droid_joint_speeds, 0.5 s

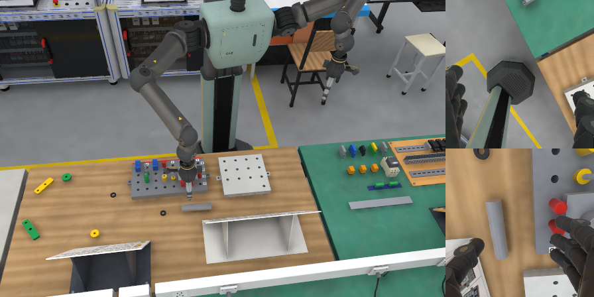R joints 95 47 -114 80 -71 7 -46, 580 -372 114, 0 0 -100, -98 19 0, 81, tips 0 -53 146, 23 50 147, 0 45 147, -23 45 147. L joints 152 59 -134 127 -83 30 -76, 405 328 354, 0 0 -100, 72 -69 0, 126, tips 0 76 145, 23 -74 147, 0 -74 147, -23 -74 147. Torso joints 787. Base. Camera 1409 -543 1379, -60 23 -77, 31 95 4

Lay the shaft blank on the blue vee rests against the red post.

[-0.08, -0.24, -0.04, -0.50, 0.04, 0.16, -0.22, 0.55, 0.000, 0.023, 0.001, 0.000, -0.021, 0.000, 0.000, -0.011, 0.001, 0.000, -0.011, 0.001, 0.00, 0.00, 0.00, 0.00, 0.00, 0.00, 0.00, 0.00, 0.000, 0.000, 0.000, 0.000, 0.000, 0.000, 0.000, 0.000, 0.000, 0.000, 0.000, 0.000, 0.000, 0.000, 0.000, 0.000]
